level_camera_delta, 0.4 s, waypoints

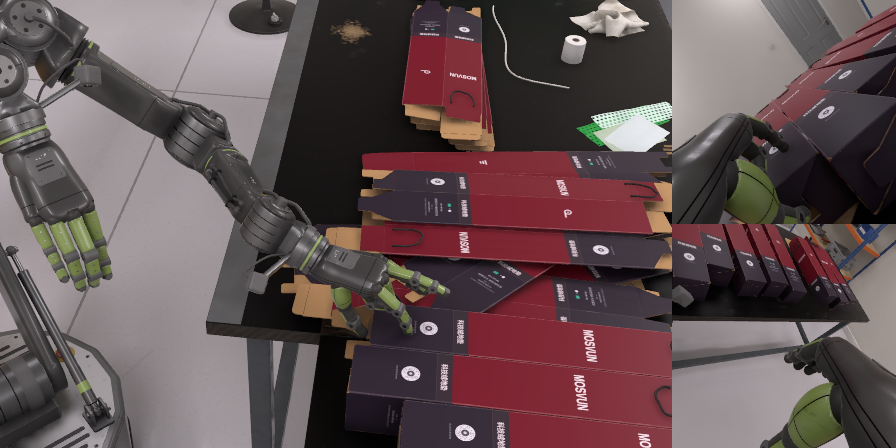R -290 714 770, 0 100 0, 64 0 -77, 96, tips 15 -12 123, 21 106 124, 4 106 125, -13 107 122, -28 104 102. L 102 911 830, 47 86 -19, -80 51 31, 40, tips 15 -8 125, 20 -85 126, 6 -40 64, -18 -144 98, -30 -108 100. Camera 1768, 2 65 76, 100 -4 0

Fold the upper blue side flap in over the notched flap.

R502501499500500500500 L490501504500495498495t501499500i502506499m500500500r500500500l500500500
